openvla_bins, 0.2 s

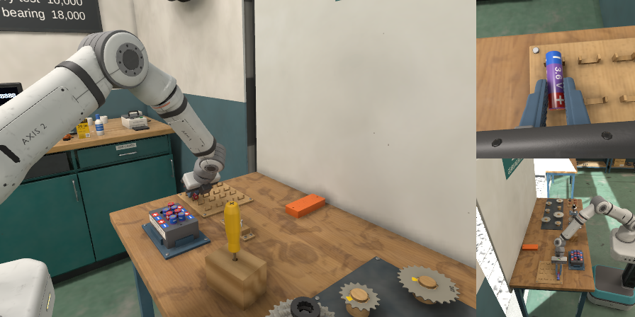R -151 116 998, -36 53 77, 82 -21 53, 17. Camera 446, -3 -95 -31

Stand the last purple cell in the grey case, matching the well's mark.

126 110 119 126 127 124 0
